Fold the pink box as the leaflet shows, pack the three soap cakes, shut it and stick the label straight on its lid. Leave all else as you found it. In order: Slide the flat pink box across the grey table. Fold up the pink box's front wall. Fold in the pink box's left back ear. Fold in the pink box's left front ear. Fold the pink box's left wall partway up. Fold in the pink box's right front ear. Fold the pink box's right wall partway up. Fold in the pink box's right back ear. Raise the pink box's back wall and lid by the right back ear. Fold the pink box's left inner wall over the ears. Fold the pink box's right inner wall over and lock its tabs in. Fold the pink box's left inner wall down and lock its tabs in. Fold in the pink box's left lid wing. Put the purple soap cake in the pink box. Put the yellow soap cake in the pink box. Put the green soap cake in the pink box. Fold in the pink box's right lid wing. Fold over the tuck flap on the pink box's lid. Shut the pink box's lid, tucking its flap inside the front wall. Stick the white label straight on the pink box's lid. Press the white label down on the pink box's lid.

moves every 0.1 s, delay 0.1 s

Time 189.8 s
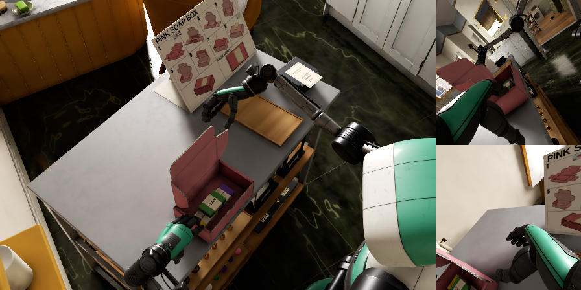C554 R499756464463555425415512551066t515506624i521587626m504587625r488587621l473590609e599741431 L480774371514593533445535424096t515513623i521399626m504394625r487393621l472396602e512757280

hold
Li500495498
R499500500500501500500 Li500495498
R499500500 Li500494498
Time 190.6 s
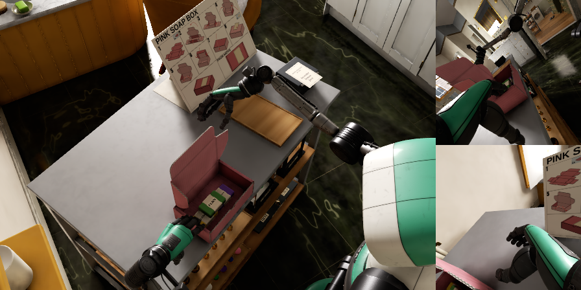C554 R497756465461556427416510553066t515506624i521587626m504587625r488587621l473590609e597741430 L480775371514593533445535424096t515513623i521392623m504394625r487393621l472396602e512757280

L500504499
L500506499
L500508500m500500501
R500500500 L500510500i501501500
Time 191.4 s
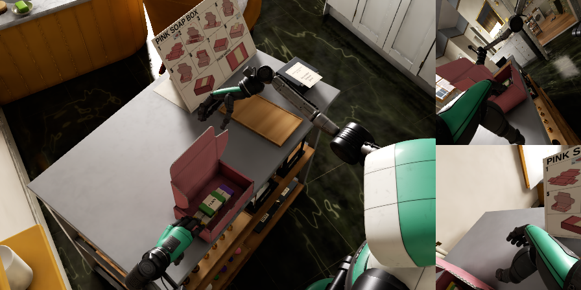C554 R497756465461556427416510553066t515506624i521587626m504587625r488587621l473590609e597741430 L480777370515592536445538425096t515513623i521391623m504390624r487393621l472396602e513758280

L501512500i501506502m501505502
Lm501506502
Li501507502m501507502
Li501508503m501508502
hold
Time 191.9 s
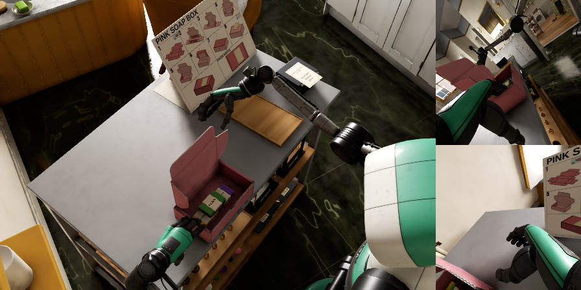C554 R497756465461556427416510553066t515506624i521587626m504587625r488587621l473590609e597741430 L480777371515592537446539426096t515513623i521391623m504391624r487393621l472396602e513758280

L500512500i502509503m501509502
R500501498t500505500i500496500m500495500r500495500l500496500 Li502510503
R501502491l500491500 L500513500
R503504484t500505500i500496500m500495500r500495500l500496500 Li501511503m501510503
R506505480500499499500t500505500i500496500m500495500r500495500l499496500 Li501511503
R509505479499497498500t500504500i500495500 Li501512503m500510503
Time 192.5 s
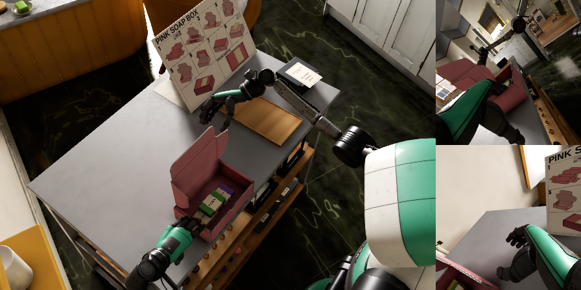C554 R499757460461557427416510553056t515511624i521583626m504582626r488582621l473583609e601747428 L480777371515591538446540426096t515513623i521392623m504391625r487393621l472396602e514758280

R513504481497494497500t500499500i500499500m500499500l500497500 Lm500511502
R515503482496493497500t500505500i500498500m500498500 Li501510503m500511502
R514503481497493497500t500511499i500495499m500496499 L500515500
R509504478498495497500t501517498i500491499m500494499
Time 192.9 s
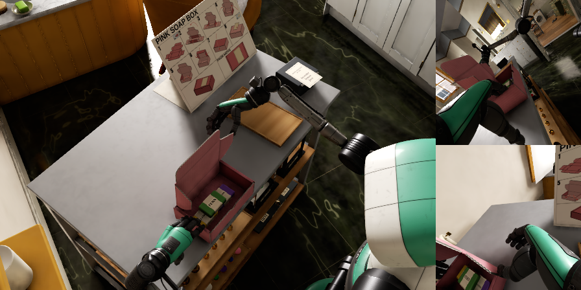C554 R505758451469555423412515546048t515516624i521580626m504578626r488579621l473580609e606751427 L480777371516591538446540426096t515512623i521393624m504393625r487393621l472396602e514758280

R504504475498497498500t500496500i500499500m501500500 L500515499
R497503474t500489501m500502500 Li502509502
R490501476t500483502
R483498481t500487501 Li502508502m500512502
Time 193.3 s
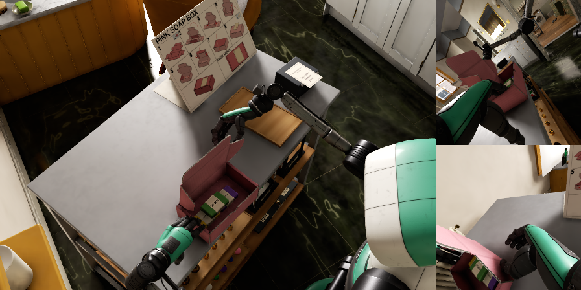C554 R507759441473554421411517542041t515521624i521577625m504577625r488579621l473580609e607755424 L480777371516591538446540426096t515512623i521393624m504391625r487393621l472396602e514758280

R477496487t501490501 Lm500513502
R474496493
R472496497 Li502507502m500514502
R472498502501501500500t501498500
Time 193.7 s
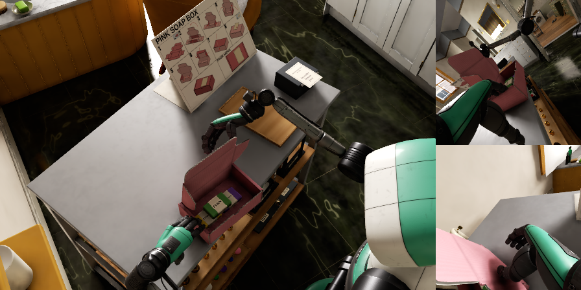C554 R499757436473554420411518542051t515512625i521577625m504577625r488579621l473580609e602753423 L480777371516591538445540426096t515512623i521393624m505391625r487393621l472396602e514758280

R472501507501502501500t500501500 Lm500515502
R476504509501503501500t500505499
R482504508501503501500t500506499 Li502506502m499516502
R489503506
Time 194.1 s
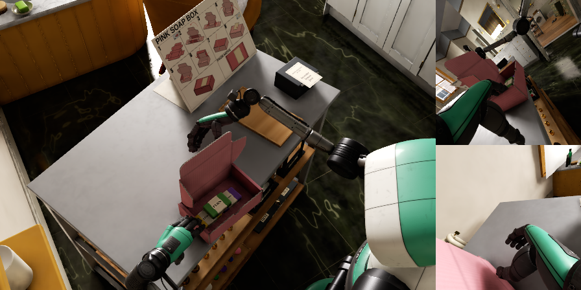C554 R488757438471555421412516544051t515511625i521577625m504577625r488579621l473580609e593748423 L480777371516591538445540426096t515512623i521393624m505391625r487393621l472396602e514758280

R496502503 Lm499517502
R508500499500500499500
R525498495499498499500 Lm499518501
R538495500499497499500 Li502505501
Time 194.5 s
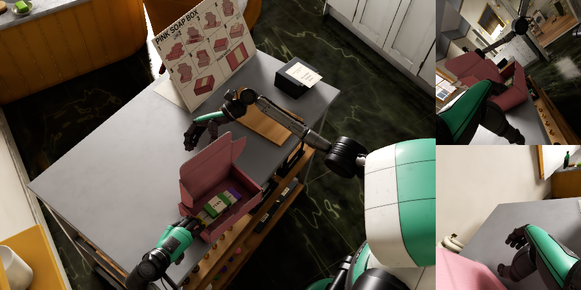C554 R487757439470555422412516545047t516515624i521577625m504577625r488579621l473580609e593747423 L480777371516591538445540426096t515512623i521393624m504391625r487393621l472396602e514758280

R541493516499498499500 Lm499519501
R539492526500498499500
R535492525503497501500 Lm500519501
R530494516507494503500 Lm500520501
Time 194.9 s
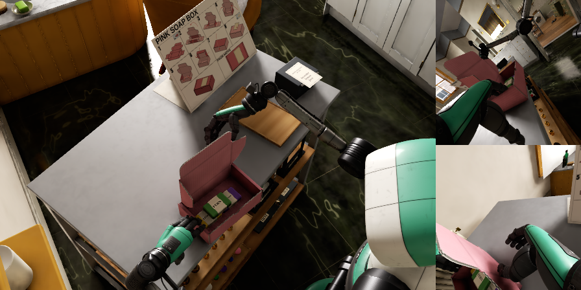C554 R506754445473555421411516542047t516516624i521577625m504577625r488579621l473580609e607752427 L480777371516591538445540426096t515512623i521393623m504391625r487393621l472396602e514758280

R524496505511492505500 Li502504501
R520499497514490505500 Lm499521502
R518499494515490506500t499499501
R518499493514489506500
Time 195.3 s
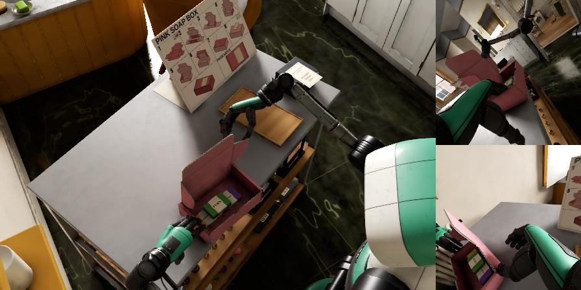C554 R517753447477567429406503533045t516518624i521577625m504577625r488579621l473580609e614753428 L480777371516591538445540427096t515512623i521393623m504391625r487393621l472396602e513758280

R519500493514489506500t499497501 Li503504501m499522502
R517500495514490506500t500499500
R514500496511492505500 Li503503501m500523502
R509500497508494503500
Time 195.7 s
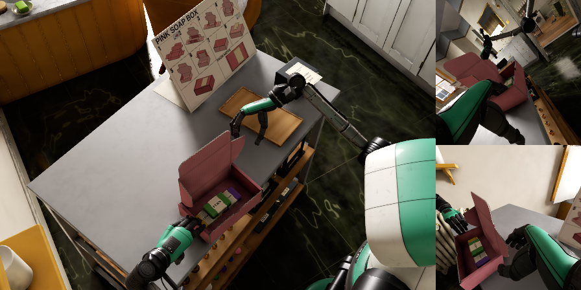C554 R525752444480578440402490519047t515515625i521577625m504577625r488579621l473580609e620755428 L480777371516591538445540427096t515512623i521393623m504392625r487393621l472396602e513758280

hold
R500501500 Lm499524501
hold
hold
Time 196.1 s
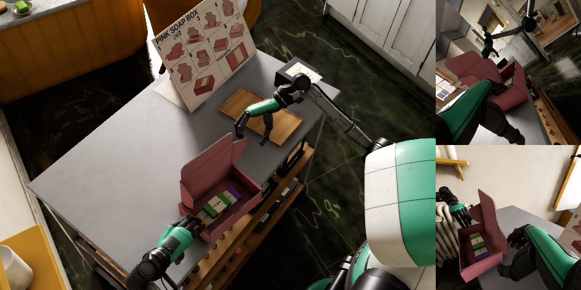C554 R528753444481581445402486513047t515516624i521579625m504577625r488579621l473580609e623755428 L480777371516591538445540427096t515513623i521393623m504392625r487393621l472396602e514758280

Li503502500m499525501
hold
R497501501i501498500 Lm500525501
R496502501 Lm500526502
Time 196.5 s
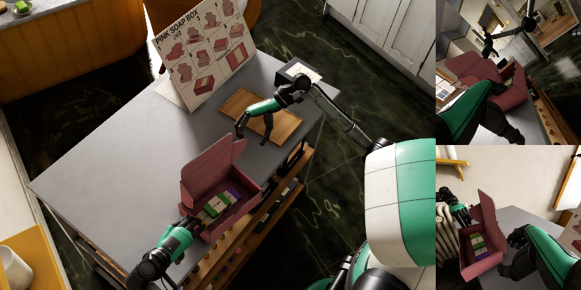C554 R528752444481581445402486513047t515516624i521578625m504577625r488579621l473580609e622755428 L480777371516591538445540427096t515513623i521393623m504392625r487393621l472396602e514758280

R497502501
hold
Lm499526502
L499514498t500494502i501503501m499519502r500502500l500501501
R500501504498502500500i499500500 L499511499495501504500t500490502i500506502m500506502r500505500l500503502
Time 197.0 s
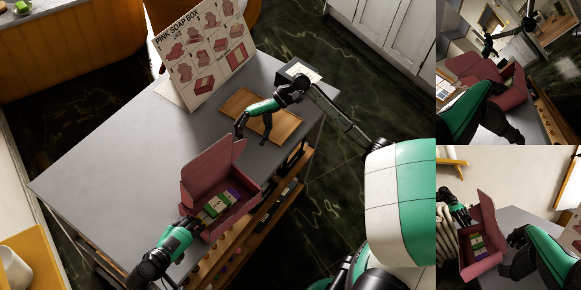C554 R527753444481581445402486513047t515516624i522577625m504577625r488579621l473580609e622755428 L480777371516591538445540427096t515512623i521393623m504392625r487393622l472396602e514758280

R503501509496505499500 L498507500497504506500m500503501r500505500
R505501514494507498500 L498501501498507508500t500495500m500502500r500505500
R507501516492509498500 L499495502500508509500t500497499r500505500l500503502
R506502515491510498500 L501493502502506510500t500497499i501507501r500505500l500504502
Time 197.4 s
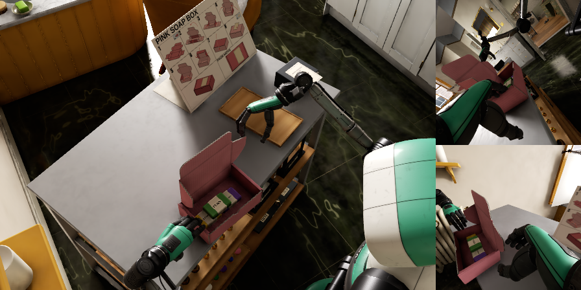C554 R529753449477577440404489524047t515516624i521577625m504577625r488579621l473580609e624755428 L480775372511592538436536432093t515502625i520396625m504393625r488400622l472399604e512757281

R504501511491510498500 L504493502504504511500t500496500i501505501r500505500
R501500507492510499500 L507496502505501511500t500494500r500505500l500502501
R498501504492510498500 L509499503506498510500t500493500r500505500l500502501
R497503503491510498500 L509501504506497509500t500494500r500505500l500502501
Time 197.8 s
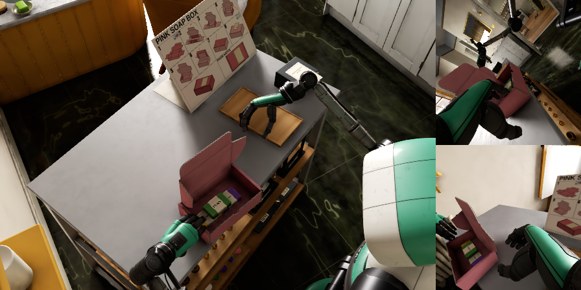C554 R530753452470570435407495537047t515516624i521577625m504577625r488579621l473580609e626756427 L481773373500590544430531436083t515497624i520404627m504394625r488406621l472402606e513758279

R497502504491510498500 L509502505505497509500t500494500r500505500l500503501
R497502504493508499500 L507504505503497508500t500494500i501493498r500505500l500504502
R497502503494507499500 L504505504500499506500t500495500i500492498r500505500
R498502502494507499500 L502506504498500504500t500495500i500492498r500505500l500504502
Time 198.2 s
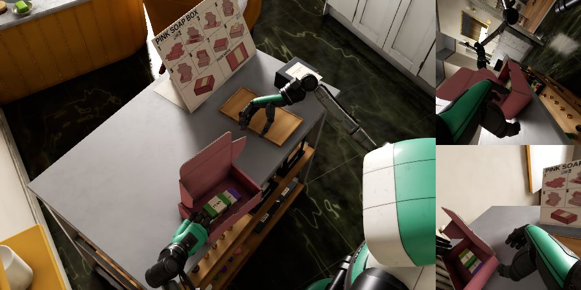C554 R528753454462562432414503551047t515516624i521577625m504577625r488579621l473580609e626758425 L484775375486586548429525434076t515489624i521402626m504394625r488412621l472407608e518761275

R498501502494507498500 L502506505498500504500r500505500l500509502
R497501502495506498500 L502506505498500504500t500497500r500505500l500504501
R497501503495505499500 L502505504498500503500t500497500r500505500l500504500
R499501502496504500500 L502505503497499503500r500505500l499499499
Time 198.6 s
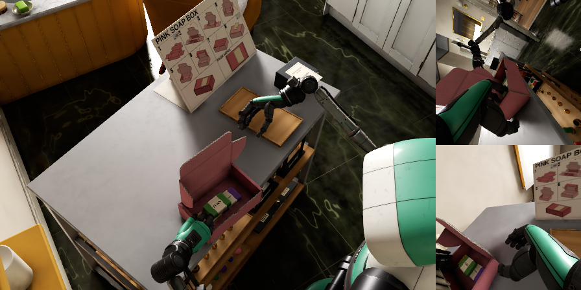C554 R527754455457558431419509558047t515516624i521577625m504577625r488579621l473580609e626759424 L485777377481587546428519434075t515485624i521396625m504394625r487418621l473416611e518761275

L502505503497499503500t500498500r500500501l499498499
L502505503497500503500t500498500l499497498
R499500500 L501503503497500502500l499496498
L502501503497500502500t500498500l499496498
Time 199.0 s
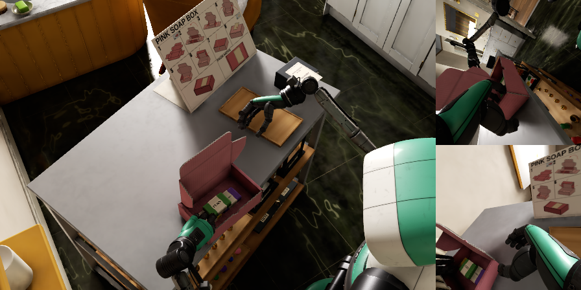C554 R526754455455556430420510559047t515516624i521577625m504577625r488579621l473580609e626759424 L485778378478588542427514433073t515483624i521396625m504394625r487418622l474418611e517761276

L503501502498500503500l499492498
L503501502498500503500
L502501502498500502500t500499500
L502500503498500502500t500501500i500501500m500502500r500483499l499489495
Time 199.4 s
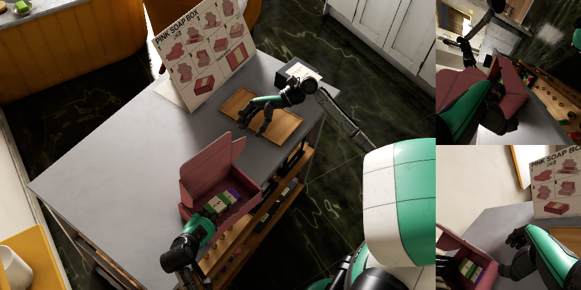C554 R526754455455556430420510559047t515516624i521577625m504577625r488579621l473580609e626759424 L486779379474588539427509432072t515482624i521396625m504394625r487418622l473410609e517760277

L503500503498500502500t501489498i500507502m500505501
L503500502t499500500i500503500m500504500r500504499l500504501
L503500502499500501500t500499500i500505500m500505500r500504500l500506502
L502500502498500502500t499501501m500504500r500505500l500506502
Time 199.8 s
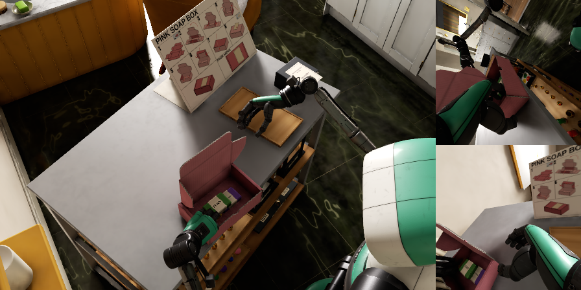C554 R526754455455556430420510559047t515516624i521577625m504577625r488579621l473580609e626759424 L487779380472589537427506432063t515478624i521401626m504398625r487410622l473410609e516760278

L502499502t500499500i500504499m500505500r500503500l499501499
L503500502499500502500t500499500i500504500m500505500l499499499
L503500502499500502500i500505500m500505500r500505500l499499499
L502500501499500501500i500506500m500505500r500505500l499498498
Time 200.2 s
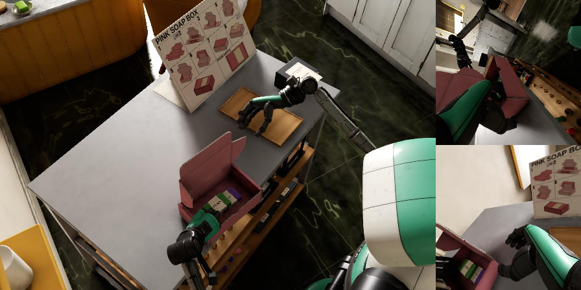C554 R526754455455556430420510559047t515516624i521577625m504577625r488579621l473580609e626759424 L488779381469589535427502432057t515478624i521407625m504405625r487415622l474417611e516760279

L501500501499500501500m500505500r500505500
L500500501499500501500t500499500i500505500m500505500r500505500l499495498
L500499500499500501500i500506500m500505500r500505500l499493499
Li500506500m500505500r500505500
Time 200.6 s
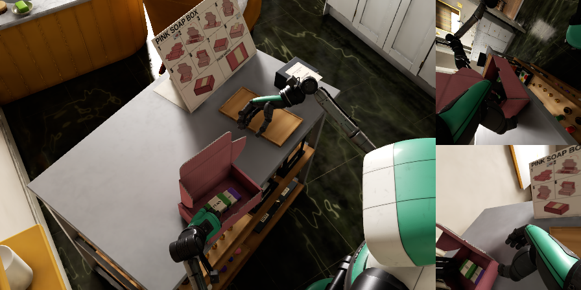C554 R526754455455556430420510559047t515516624i521577625m504577625r488579621l473580609e626759424 L488779381468589534427500432050t515478624i521414625m504411625r487421622l472411609e516760279

L499500500t500499500i500505500m500505500r500505500l500498500
Lt500499500i500505500m500505500r500505500
Li500505500m500505500r500505500
Lt500498500i500505500m500505500r500505500
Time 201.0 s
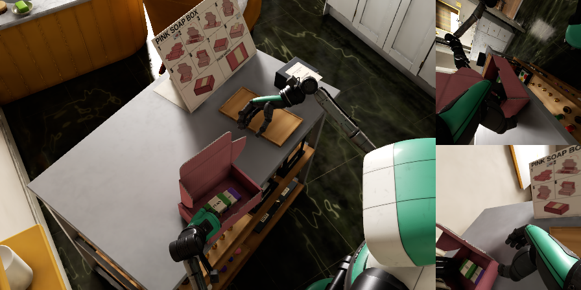C554 R526754455455556430420510559047t515516624i521577625m504577625r488579621l473580609e626759424 L488779381468589533427499432043t515477624i521420625m504417625r487427622l472409609e515760279

Li500505500m500505500r500505500
Li500505500m500505500r500505500
Lt500498500i500505500m500505500r500505500
R501499500 L501499499t500498500i500505500m500505500r500505500
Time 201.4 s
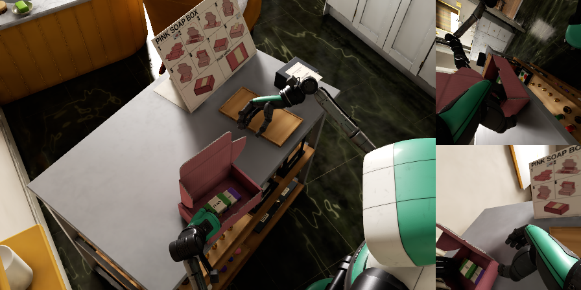C554 R526754455455556430420510559047t515516624i521577625m504577625r488579621l473580609e626759424 L488779381468589533427499432035t515475624i521426625m504423625r487433622l472409609e515760279

R502499499 L501498499t500498500i500505500m500505500r500505500
R502499499 L501498499t500498500i500505500m500505500r500505500
Lt500497500i500505500m500505500r500506500
Li500505500m500505500r500506500
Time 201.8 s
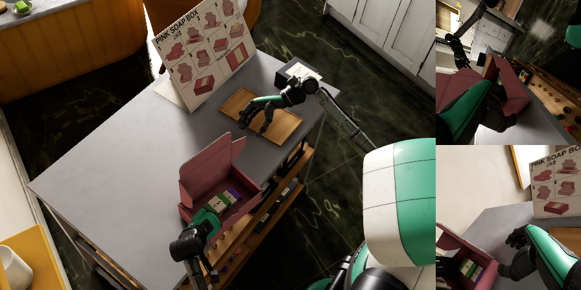C554 R527754455455556430420510559047t515516624i521577625m504577625r488579621l473580609e627759424 L488778381468589534427499432027t515473624i521433625m504429625r487439622l472409609e515760279

Lt500497500i500505500m500505500r500501499
Lt500497500i500505500m500505500
Lt500497500i500505500m500505500r500499499
Lt500497500i500505500m500505500
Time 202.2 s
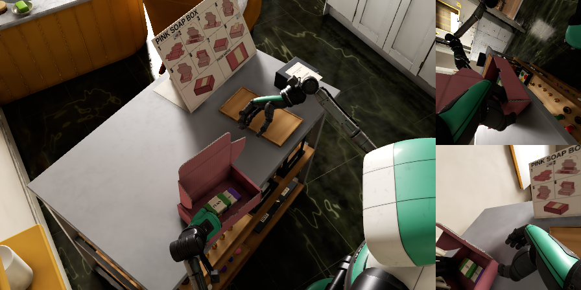C554 R527754455455556430420510559047t515516624i521577625m504577625r488579621l473580609e627759424 L488778381468589533427499432017t515469624i521439625m504435625r487440621l472409609e515760279

Lt500497500i500505500m500505500
Lt500497500i500501500m500505500
Lt500497500m500505500
Lt500497500m500505500
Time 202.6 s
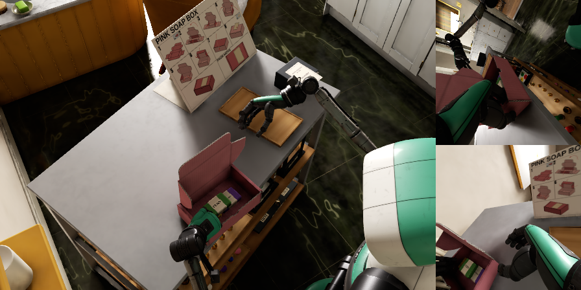C554 R527754455455556430420510559047t515516624i521577625m504577625r488579621l473580609e627759424 L488778381468589534427499432011t515466624i521441626m504440626r487440621l472409609e515760279

Lt500497500m500500499
Lt500497500
Lt500494498i500504499m500504499
Lt502481492i500512496m500509497r500502499l501501500
Lt504469484i499519492m501513495r500504499l501502501
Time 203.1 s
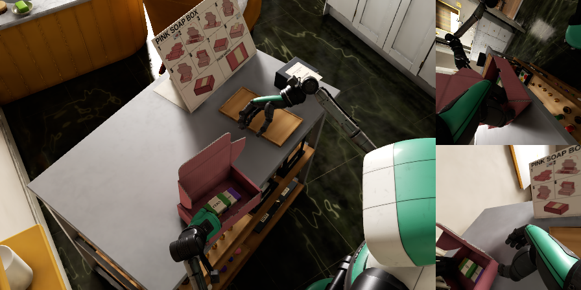C554 R527754455455556430420510559047t515516624i521577625m504577625r488579621l473580609e627759424 L488778381468589533427499432005t515462624i521442625m504442626r487440621l472410609e515760279

Lt504466482i499520491m501513494
Ll500502501
Lr501504499
Ll500501500
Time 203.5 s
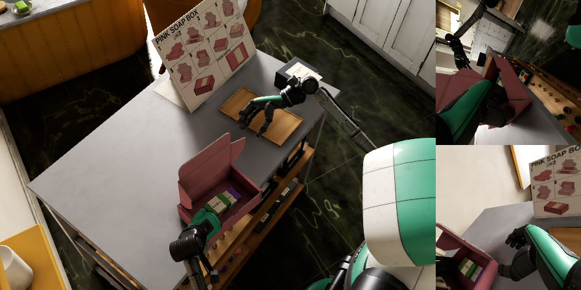C554 R527754455455556430420510559047t515516624i521577625m504577625r488579621l473580609e627759424 L488778381468589533427499432003t517462624i525444625m504443625r488442621l472412610e515760279

Ll500499500
hold
R495499502
R484499507501498501500 L500500499500498500500
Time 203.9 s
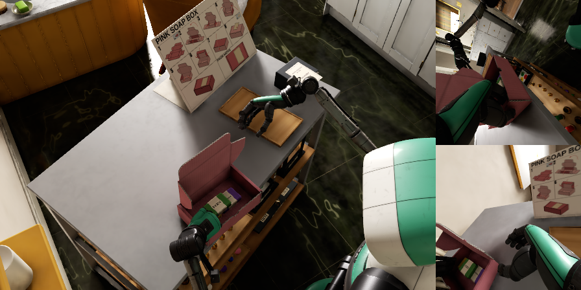C554 R527754455455556430420510559047t515516624i521577625m504577625r488579621l473580609e627759424 L488778381468589533427499432003t517462624i525444625m504443625r488442621l472413610e515760279

R472499513502496502500 L500500500500496500500
R462499518502494502500 L500500500500495501500
R460500517502494502500 L500499501500495500500
R465500511502497502500 L499499501500494500500
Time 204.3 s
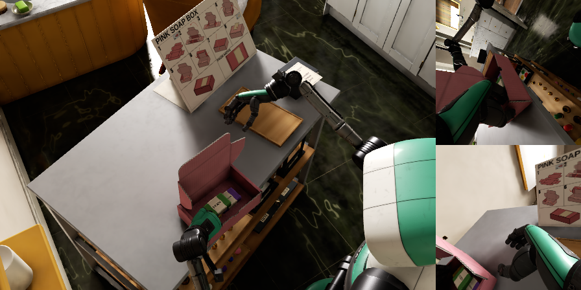C554 R512753462460557428415506552047t515516624i521577625m504577625r488579621l473580609e611751429 L488778381466589531431499427004t517462624i525444625m505443625r488442621l472412610e516760278

R472501505502499502500 L500499501500494500500
R478502500502501501500 L501499500500494500500
R483502497 L500500501500494500500
R489502497501502501500 L500501501500496500500t504466481i494518491r500505498
